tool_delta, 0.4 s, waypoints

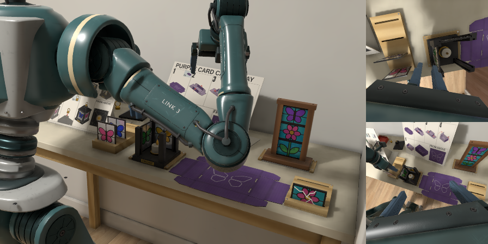R 96 186 913, -3 77 64, 100 1 3, 110. L -144 402 1150, 11 99 5, 64 -3 -77, 24. Base. Camera 1352, 2 35 94, 100 -5 0

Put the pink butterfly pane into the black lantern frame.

R500500500 L468457501487505565500 B500500500
